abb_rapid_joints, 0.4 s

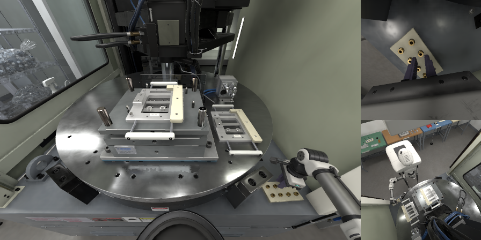R joints 105 84 -96 88 84 -84 -87, 510 -495 62, 0 -1 -100, 94 -35 0, 20. Torso joints 686. Base. Head 0 40. Camera 255 0 686, 77 0 -64, 0 -100 0
MoveAbsJ [105.4,84.5,-95.9,87.6,84.5,-83.7,-87.0], vmax, fine, tool0;
g_MoveTo 19.8;
Set_torso [686.1];
Set_base [0.0,0.0,0.0];
Set_head [0.0,40.0];

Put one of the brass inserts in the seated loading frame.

MoveAbsJ [105.2,84.4,-95.9,87.4,84.4,-83.6,-87.0], vmax, fine, tool0;
g_MoveTo 19.3;
Set_base [-0.1,0.2,0.0];
